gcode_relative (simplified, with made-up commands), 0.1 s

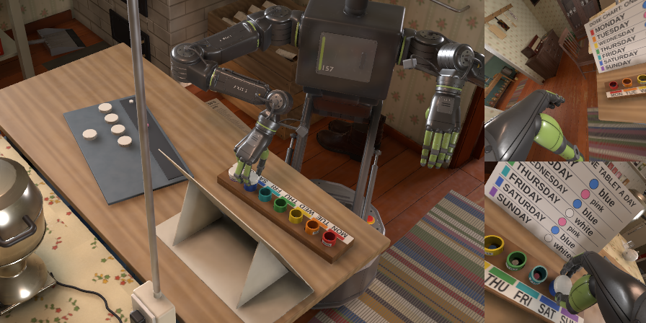R 447 -183 71, -1 0 -100, 87 -49 0, 34, tips 15 23 124, 23 71 125, 6 74 125, -10 43 55, -22 42 50. L 437 246 285, 0 0 -100, -100 0 0, 96, tips 15 12 123, 21 -106 124, 4 -106 125, -13 -107 122, -28 -104 102. Base. Camera 1689 77 1262, -72 -17 -67, -26 96 4

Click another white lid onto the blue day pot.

T1 G91 G1 X0.3 Y-0.1 Z-1.6 A0.0 B0.0 C0.0 S19.2
